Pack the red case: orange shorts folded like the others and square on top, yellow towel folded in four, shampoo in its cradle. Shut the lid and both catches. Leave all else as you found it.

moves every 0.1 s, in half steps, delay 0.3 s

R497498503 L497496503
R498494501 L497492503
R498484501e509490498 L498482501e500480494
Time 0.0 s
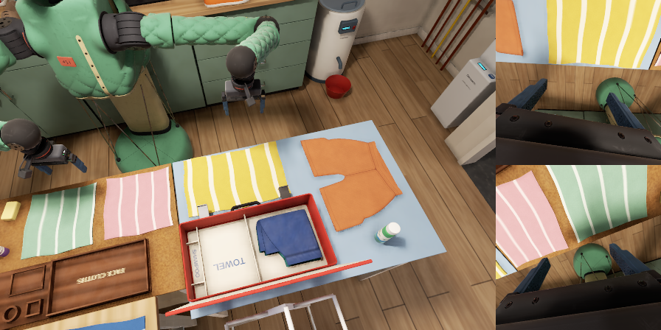C561 R341713363500600500400500495110e215672374 L494696408500600500400500495110e516695520

R497470503e507476496 L498470501e500466494
R497458503e507464496 L497458503e502452496
R497450503e509462498 L497450503e502450493
R498448501e510462496 L497448503e502454490
R498452501e510462496 L497450503e501452492
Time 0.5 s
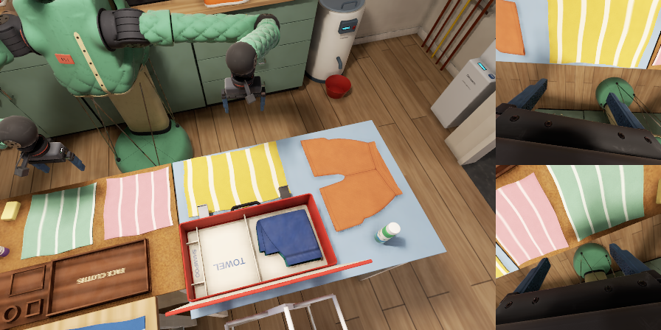C561 R341709363500600500400500495110e216668374 L494692408500600500400500495110e516692520

R498452501e509460498 L498450501e500448494
R497456503e507462496 L498454501e500450494
R497456503e507464496 L497456503e500454494
R497454503e509462498 L497454503e500450497
R497452503e510460496 L497452503e500448494
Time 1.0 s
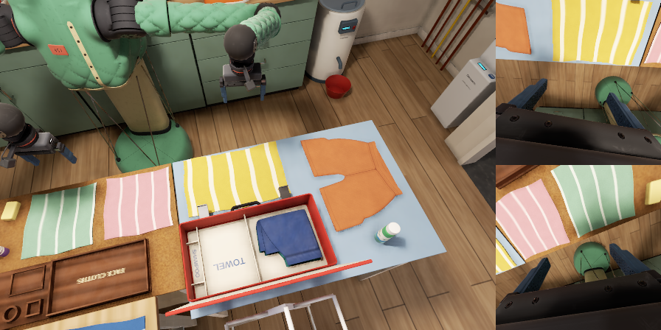C561 R341696362500600500400500495110e216656374 L494679408500600500400500495110e516680520

R497454503e510462496 L497454503e500450494
R498454501e510460496 L497452503e500450494
R498454501e510458496 L497452503e500448494
R497456503e509460498 L497454503e500450494
R497464503e507468496 L497464503e500452497
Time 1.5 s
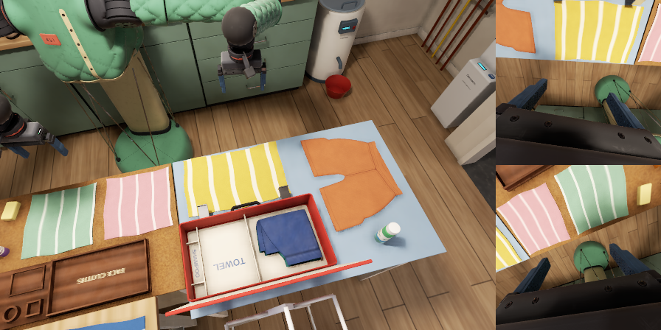C561 R341684362500600500400500495110e215645374 L494667408500600500400500495110e516669520

R497478503e509480495 L497476503e502464499
hold
R498496501
L498494501
hold
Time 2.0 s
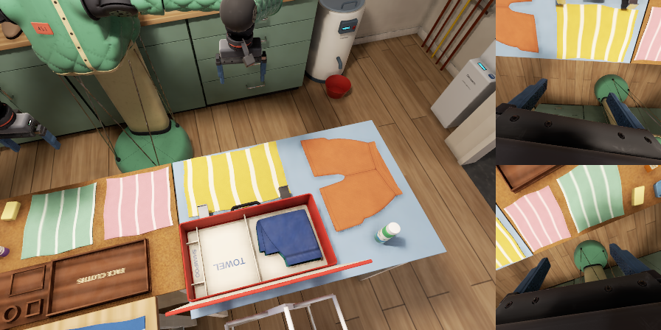C561 R341676363500600500400500495110e215634374 L494659408500600500400500495110e516658520

hold
hold
hold
L497498503
hold
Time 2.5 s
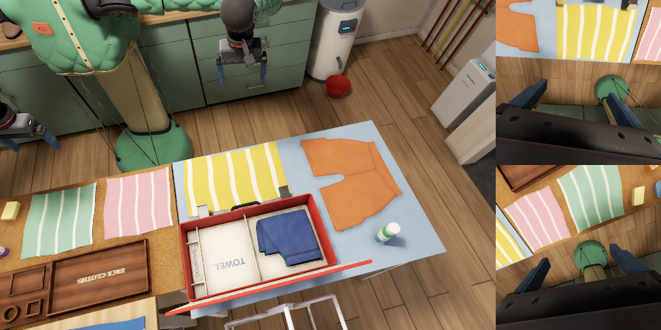C561 R341676362500600500400500495110e215634374 L494659408500600500400500495110e516658520

L498500501
L497500500500502500500
L496500501498502501500
L496502501498502501500
L497504500500502503500e501502489
L496506498500504503500e501504489
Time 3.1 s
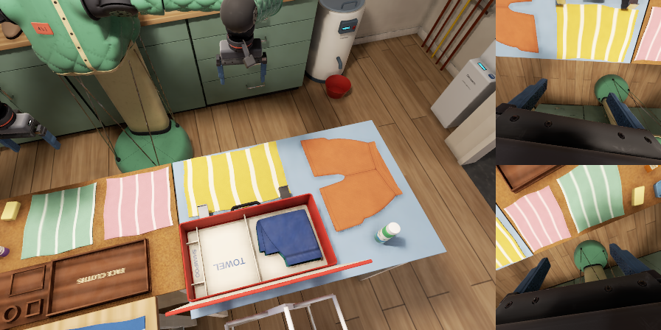C561 R341676362500600500400500495110e215634374 L494660408500600500400500496110e516658520

R497498503 L496506498e501500492
L496508498500504500500e501500492
L494508500500504503500e501502492
L493510498500504503500e501502492
L493510495500504503500e501502489
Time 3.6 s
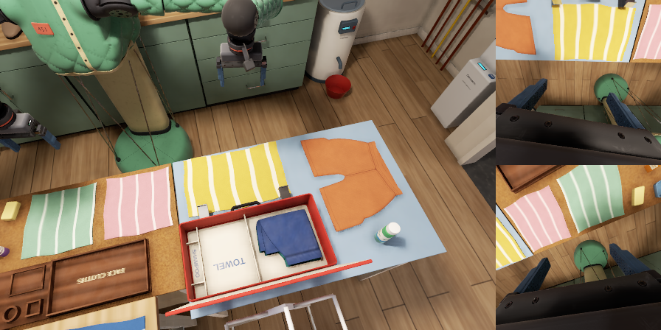C561 R341676362500600500400500495110e215634374 L494662407498600500400498498110e516660520

L493510495500504503500e501502489
L493514495498506504500e501504492
L493512495498506504500e501504492
L490514495500506503500e501504489
L489514494498506501500e500504484
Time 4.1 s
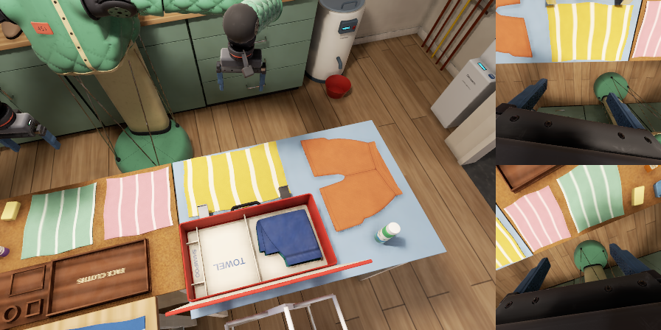C561 R341676363500600500400500495110e215634374 L493666406495600500400495502110e516663519

L488516492498506504500e499508487
L488518489498508504500e500506484
L488518489498508504500e501504489
L485518489498508504500e501504489
L484518490498510504500e500506484
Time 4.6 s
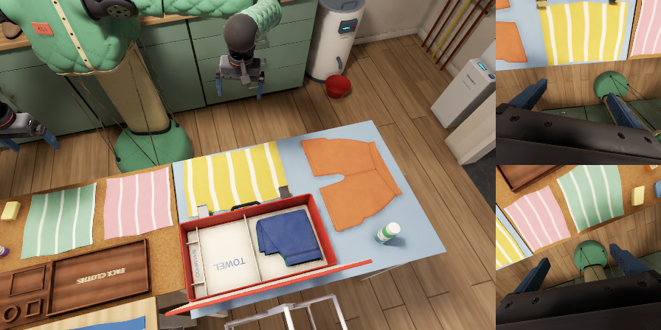C561 R341676362500600500400500495110e215634374 L491671403492600500401492508110e515667517

L484518488498510504500e500508482
L483520486497510505500e500504482
L480520486497510505500e500506484
L478520484498510504500e500504479
L477520483498510504500e499506474
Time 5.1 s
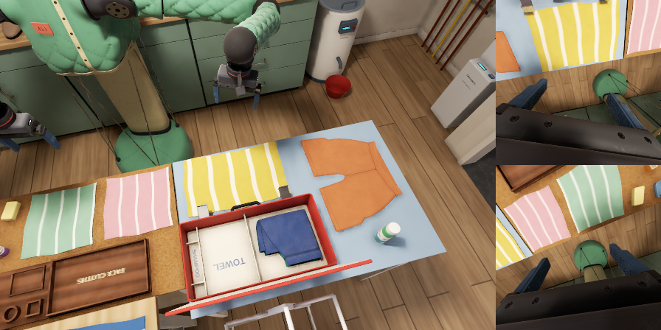C561 R341676363500600500400500495110e215634374 L488677400488599499402488517110e514672514

L476520481497512505500e499506474
L473518481497512505500e499506474
L472518480498512504500e500504473
L472518480498512504500e499504472
L470520478497514505500e498506470
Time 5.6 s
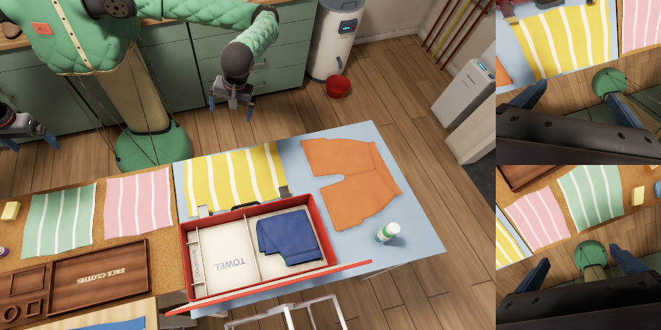C561 R341676362500600500400500495110e215634374 L482683394483599499405484527110e513677510

L467518478495514504500e498506470
L465518478495514504500e497506466
L465514478495514504500e497506466
L463514476497514503500e497506463
L462514475497514503500e494512460
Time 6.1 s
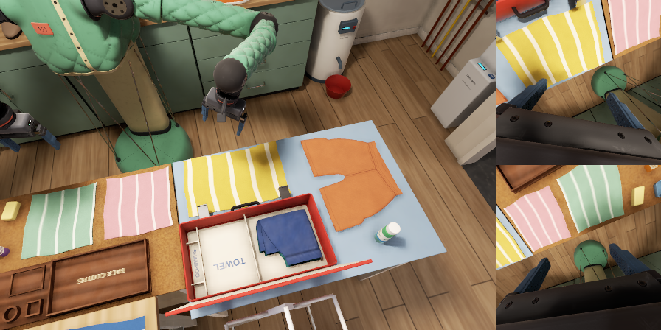C561 R341676362500600500400500495110e215634374 L475689388479598499410481539110e513681503

L463512476495514504500e492512457
L461512476495516504500e492512457
L459512475495516504500e492514457
L459510475496516501500e490514453
L458508476496516501500e489514451
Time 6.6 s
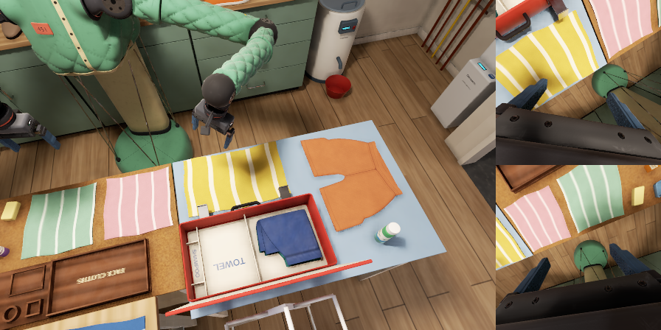C561 R341676362500600500400500495110e215634374 L465694380476597500416479551110e512682495

L456506474496516501500e489512451
L458506476496516501500e488510452
L456506477496516501500e488510452
L456504477496516501500e488506452
L458502479496516501500e488506452
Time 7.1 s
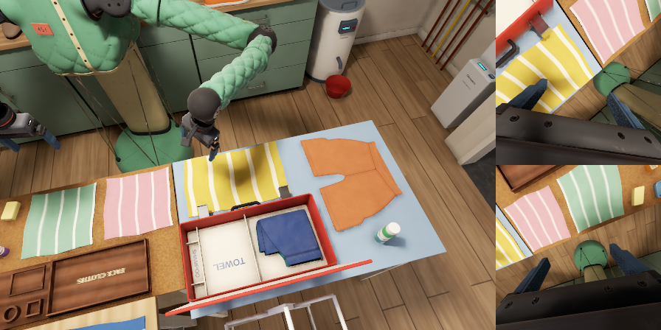C561 R341676362500600500400500495110e215634374 L454698373474597501426480564110e510682485

L458500479496516501500e488502452
L458502479496516498500e488502452
L460500479496516498500e488498452
L460500482496516498500e488494452
L460498482496516498500e487496455
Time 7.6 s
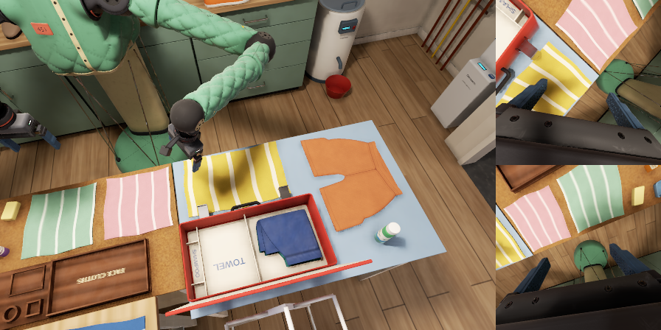C561 R341676362500600500400500495110e215634374 L443700366474597502437482575110e508681475

L462498480496516498500e487492455
L464498483497516497500e487488455
L466496485497514497500e487486455
L466496485497514497500e490488461
L468496485496514495500e489486460
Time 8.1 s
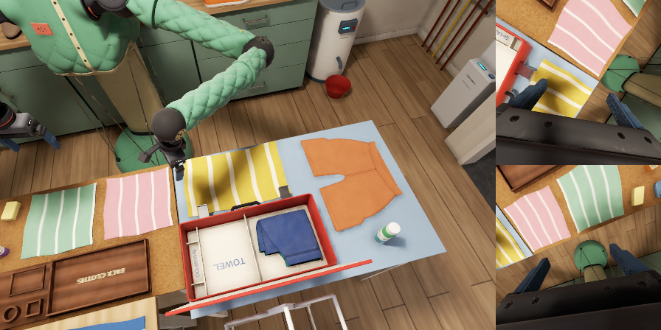C561 R341676362500600500400500495110e216634374 L433701360476597502449486585110e506678465

L470496487496514495500e490486464
L474496488496514495500e490486467
L475494490496514495500e488482465
L475494490497512497500e488480465
L477494488497512497500e488480465
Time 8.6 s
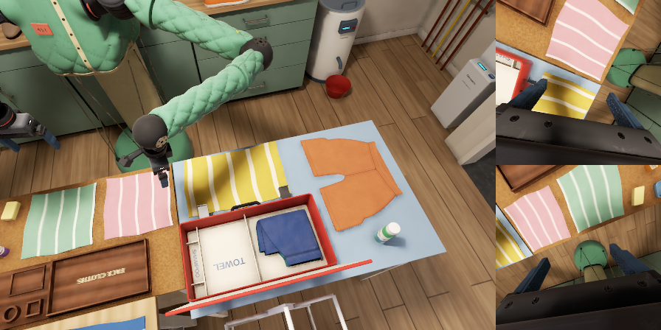C561 R341676362500600500400500495110e216634374 L424701355480598503461489591110e505672456

L480496489498512494500e488478465
L482494492498510494500e488480468
L483494493498510494500e490482474
L485494495498510494500e489480472
L486494493499510496500e489478472
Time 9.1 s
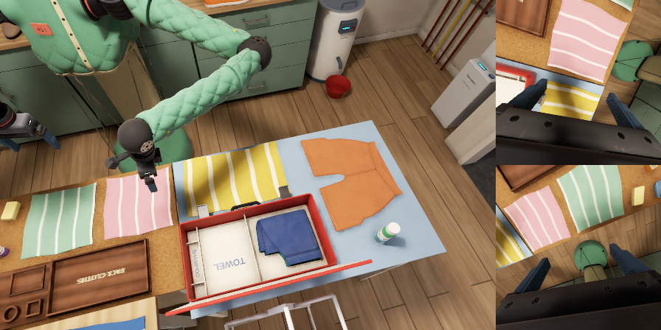C561 R341676362500600500400500495110e216634374 L418701351484599503472493596110e503665449

L486494493499510496500e489478472
L488494495498508494500e490482477
L490494495498508494500e490486479
L492494497499508496500e491482481
L492494497499506496500e491482481
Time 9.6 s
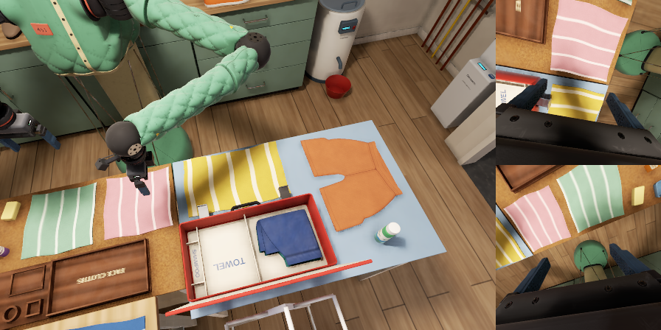C561 R341676363500600500400500495110e216634374 L415700349489599502481496598110e501658444

L495494497499506496500e491484481
L496492495499506496500e490480479
L496494498499506496500e491488484
L495492497497506497500e492488485
L496496498497504497500e492488485
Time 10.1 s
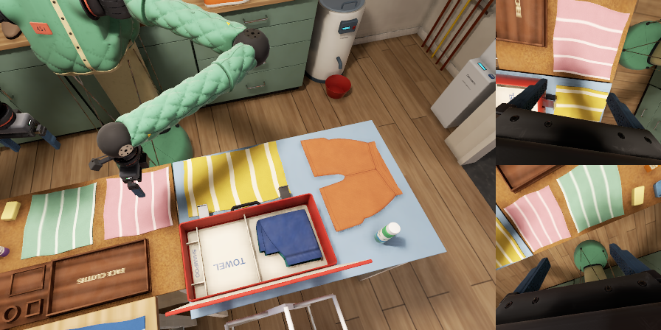C561 R341676362500600500400500495110e216634374 L413700347494600501487498599110e500652441

L497496500499504496500e492494485
L496490498500504497500e490488482
L497496500500504497500e491488484
Le492492485
L498494501500502497500
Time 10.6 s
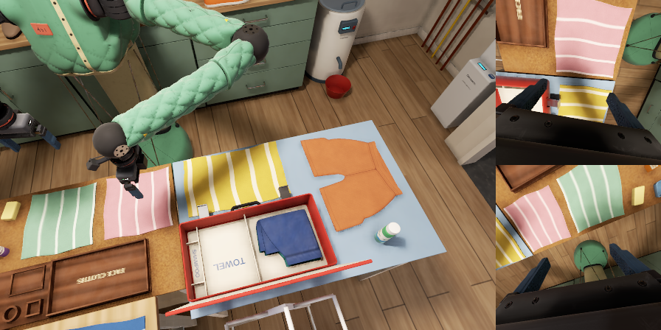C561 R341676362500600500400500495110e216634374 L413699346497600500492500600110e499648439

hold
L498496501499502498500
hold
L498496501
hold
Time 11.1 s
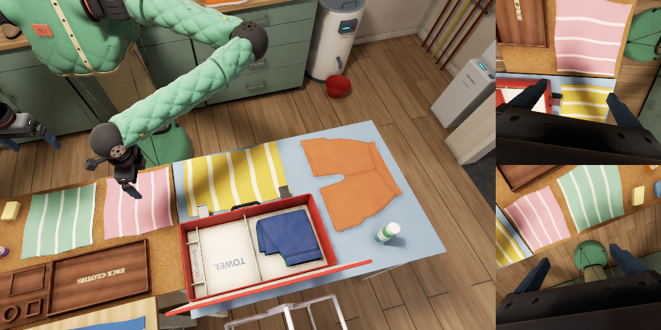C561 R341676362500600500400500495110e216634374 L413699345499600501495499600110e499645438

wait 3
L497496503
L495494504
hold
hold
L497496503
Le494496490
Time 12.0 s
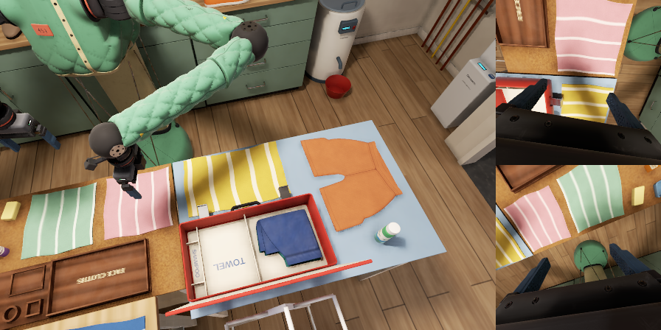C561 R341676362500600500400500495110e216634374 L413698345500600500495500600110e499645438

hold
hold
hold
B500502500
B500505501
B501508501
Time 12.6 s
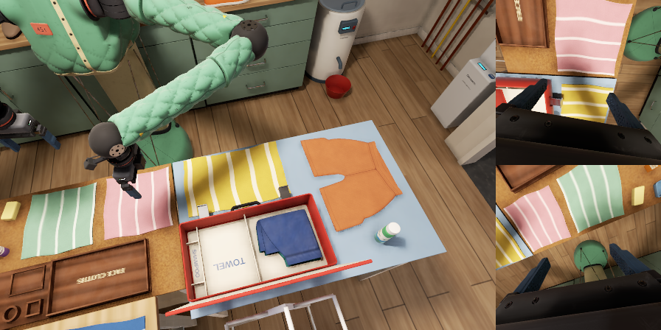C561 R341676363500600500400500495110e216634374 L413698346500600500495500600110e499644438

B501512501
B501516502
B501520503
B501523503
B501526503
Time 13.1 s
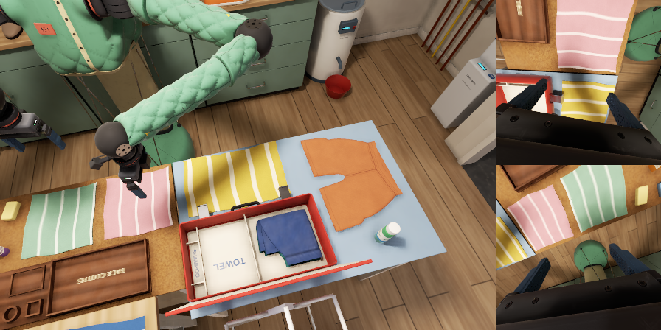C561 R346676362500600500400500495110e220634373 L418698346500600500495500600110e503644439

B502530504
B502534505
B502537505
B502540506
B503543506
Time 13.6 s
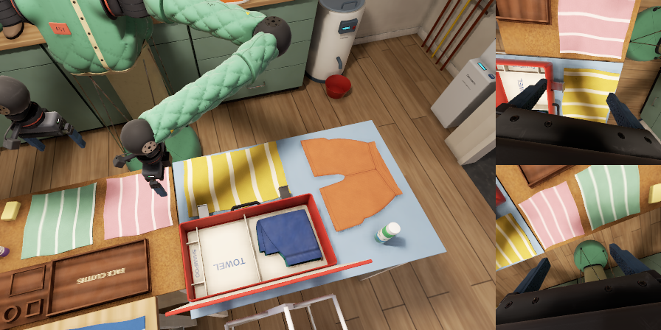C561 R362676363500600500400500494110e235634372 L434698347500600500494500600110e517644441

B503545506
B502548506
B502549507
B503551507
B503552507
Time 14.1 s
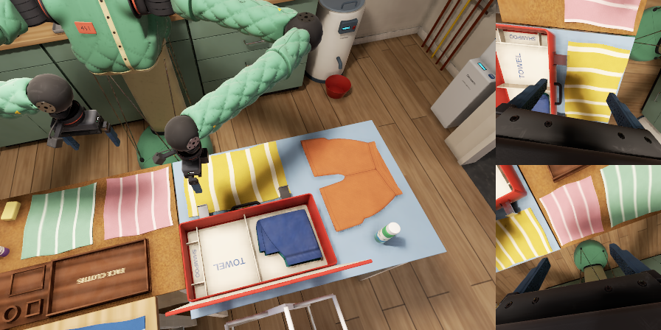C561 R388676363500600500400500492110e260634370 L461698349500600500491500600110e541644445

B503554507
B503556507
B503557508
B503558508
B503556508
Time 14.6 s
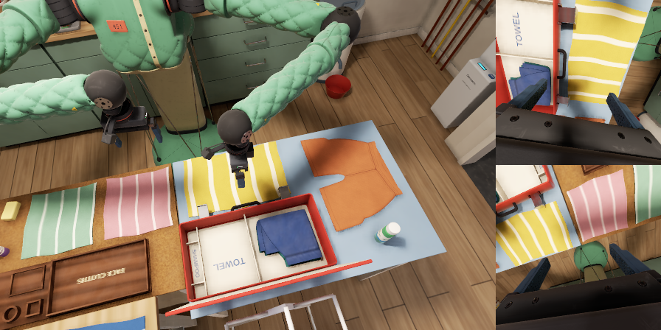C561 R420676365500600500401500489110e292634369 L493698353500600500489500599110e570644451

B503557508
B503555507
B503556507
B503557508
B503555508
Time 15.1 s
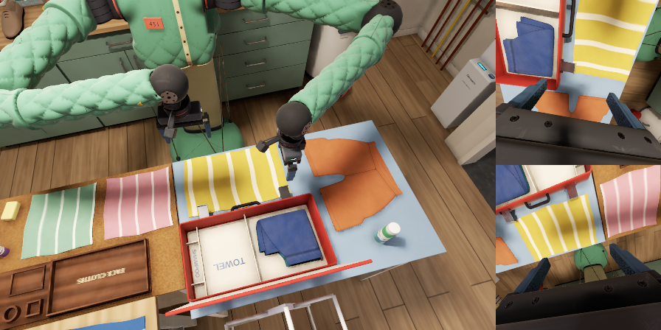C561 R456676368500600500401500486110e327634368 L529698358500600500486500599110e603644458

B503553507
B503553507
B503551507
B503549507
B503547506
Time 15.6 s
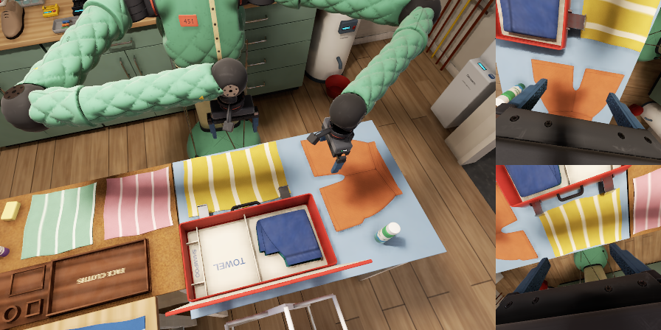C561 R491676372500600500401500483110e362634368 L564698364500600500483500599110e635644466

B502545506
B502542506
B502539505
B502536505
B502532504
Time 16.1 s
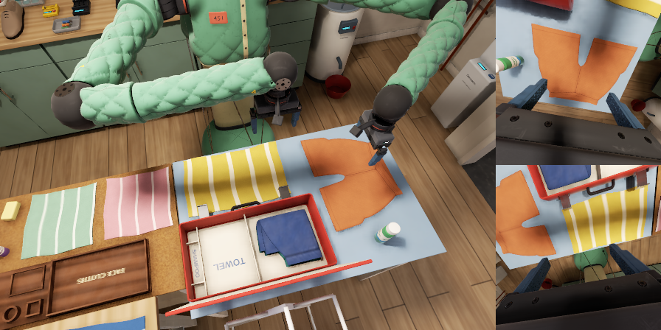C561 R520676376500600500402500481110e391634369 L593698370500600500481500598110e663644473

B502530504
B502527503
B501523503
B501519503
B501516502
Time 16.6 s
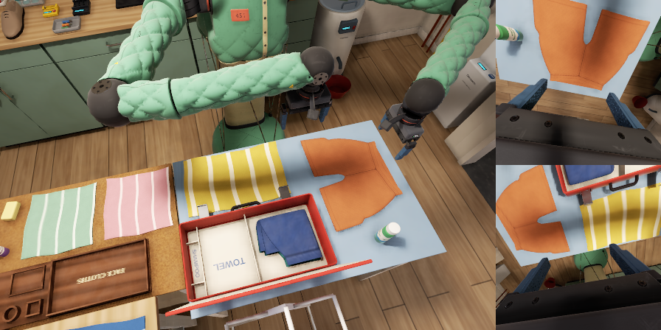C561 R540676379500600500402500479110e413634370 L614698374500600500479500598110e682644479

B501512501
B500508501
B500504501
hold
hold
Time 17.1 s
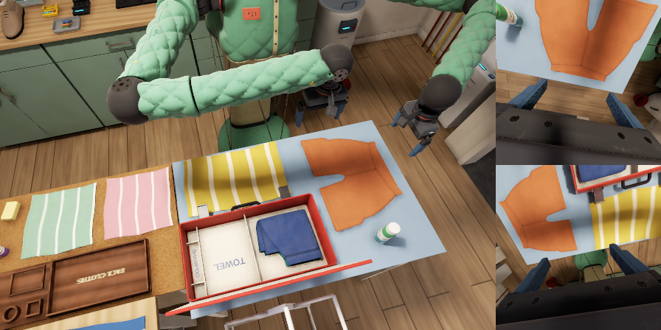C561 R550676381500600500402500478110e424634371 L624698377500600500478500598110e693644482

hold
hold
R505504493500494500496 L500502500500500500496
R511512482500488500492 L500508497500500500491
R515518474500482500500 L500512494
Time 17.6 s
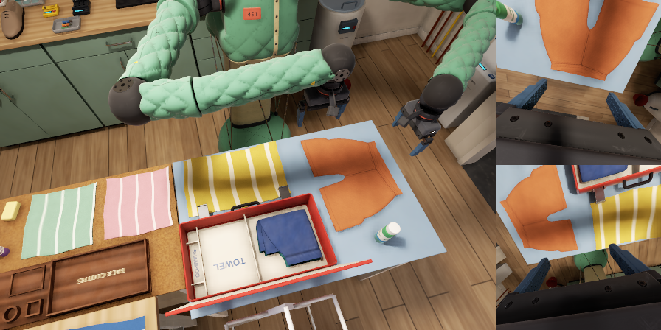C561 R551676381500600500402500478110e426634371 L625698377500600500478500598110e694644483

R518522471500480500487 L502514493500500500496
R519526467499478498500 L502518493
R522526465499474498496 L502520493499500498496
R522528462500472500500 L503520492
R525534459500470500496 L503522492500500500496
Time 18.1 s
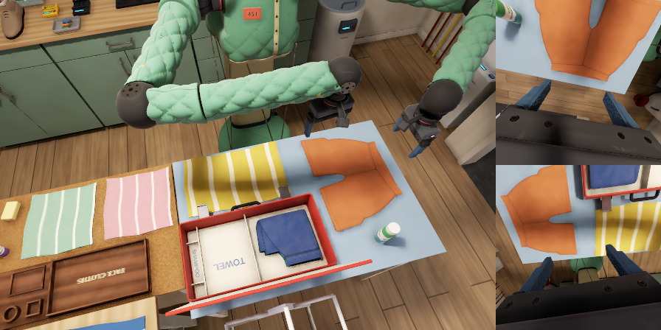C561 R555681375499600501406500465097e429637370 L626702375499600500478499598097e694645482

R526538456499470498500 L505526490
R524538455499468498496e534520497 L504528489500500500495
R524538455499468498500 L505528488
R524538458499468498495 L504528489499500498496
R523540459500468500500 L504530489e493512482
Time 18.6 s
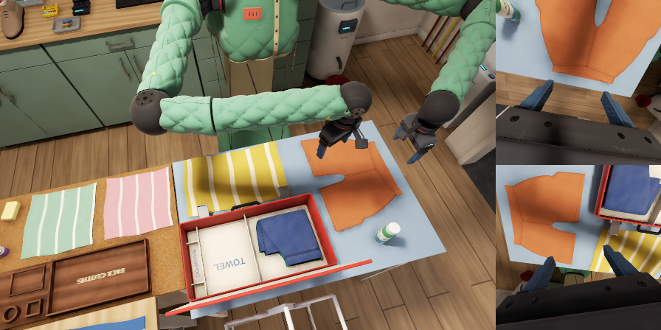C561 R562690363500600501420500441085e435643369 L627709372500600500478500598084e693648481

R521540458499466498496 L505532488500500500496e491514481
R520538459499468498500 L507530486e491516481
R515540463497470500496 L505532488499500498496e491516481
R514540467497472500500 L505532488
R511536467499472498496 L505530488500500500495
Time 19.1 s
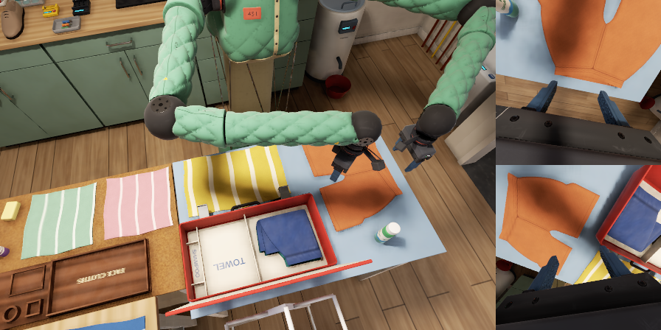C561 R569702351500600501442501419076e443647369 L629718368500600500478500598076e692650478

R506536471500472500500 L505530488
R503538473500474500497 L505530488500500500496
R506542473499472498500 L504528489
R506544473499472498496 L505528490499500498496
R505544475499472498500 L506524489
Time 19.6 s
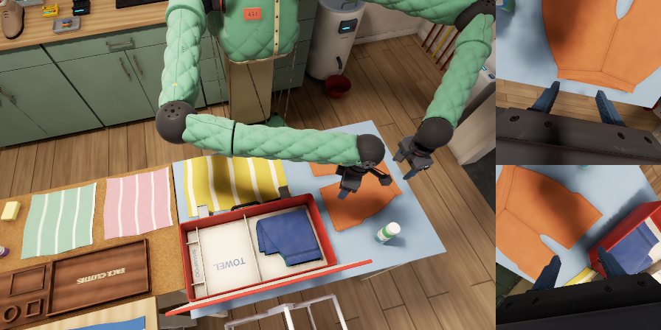C561 R573713341499600500466500406065e448653369 L631728364500600500478500598063e691654476

R505544475500472500496e532522504 L505522490500500500496
R505546475500472500500 L502522490
R506542476499472498496 L503522492500500500495e487510476
R503542479499474498500 L502518493
R501538480497478500497 L502514493499500498496
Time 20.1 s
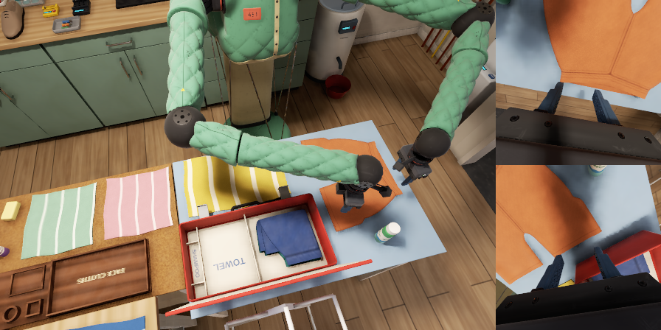C561 R575726334500600501492501400057e453659370 L633736361500600500478500598055e689657473

R500536484498480501500 L502514496
R502530487500482500496 L500508497
R502526490499484498500
R500520494499488498500 L498498501
R499508498500494500500 L498496501
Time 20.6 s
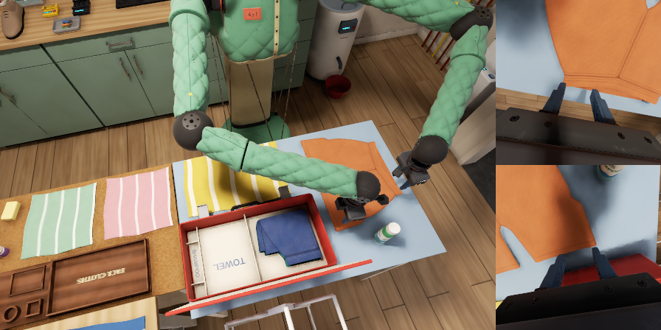C561 R576738328500600500514500401046e457664370 L634742359500600500478500598046e688659471

hold
hold
hold
hold
hold
hold
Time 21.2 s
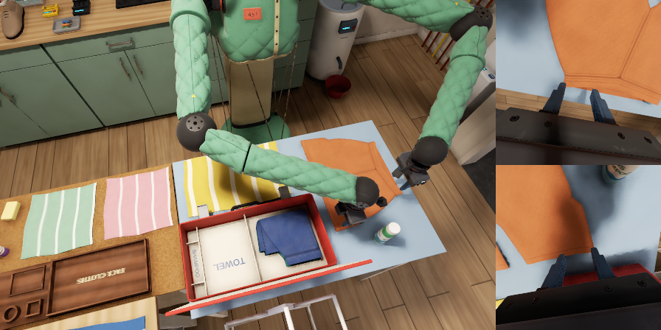C561 R577742326500600500522500402046e459667371 L635742359500600500478500598046e688659471

R497494503 L498496501
hold
R497494503
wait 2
R498506501 L498504501
R497514500 L498514501
R497520500 L498520501
R499524498 L500524500
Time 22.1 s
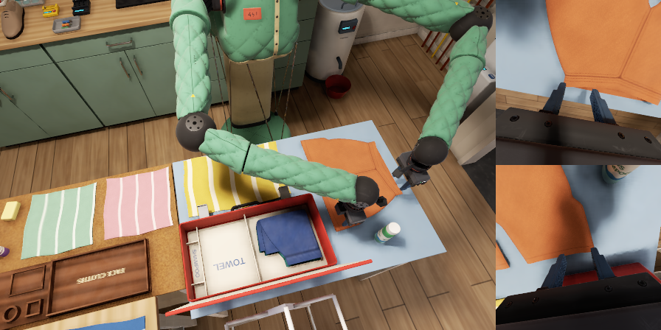C561 R577742326500600500522500402046e458667371 L635742359500600500478500598046e688659471

R500526500e527518506 L500526500
R498526501 L498526501
R498522501 L497520500
R498518501 L497516500
R498512501 L497512503
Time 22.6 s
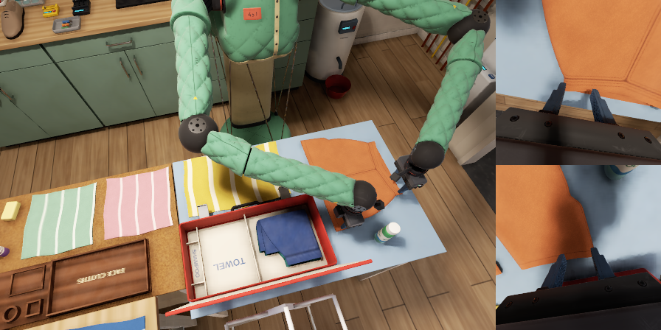C561 R577748326500600500522500402046e460670372 L635749358500600500478500598046e687662470

R498510501 L497510503
R498508501 L498508501
R498506501 L498506501
R498504504 L498502501
R498502504 L498502501
